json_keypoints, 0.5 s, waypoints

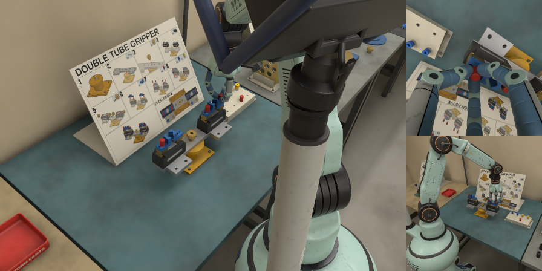R 355 -247 164, 0 0 -100, 2 100 0, 8, tips 0 -11 146, 11 7 146, -10 6 146. Base. Camera -125 570 889, 39 -61 -69, -79 -60 8
{"arm": {"points": [355.4, -247.9, 284.0, 354.7, -261.3, 164.0, 355.2, -233.7, 164.1], "thumb": [0.0, -10.5, 145.6], "index": [11.4, 6.6, 146.0], "middle": [-10.2, 5.9, 146.0]}, "base": [0.0, 0.0, 0.000]}

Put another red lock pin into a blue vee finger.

{"arm": {"points": [355.6, -248.6, 270.5, 354.9, -257.5, 150.4, 355.3, -237.5, 150.6], "thumb": [0.0, 4.3, 137.6], "index": [-9.6, -5.3, 132.2], "middle": [10.5, -4.2, 132.2]}, "base": [0.4, -0.4, 0.000]}
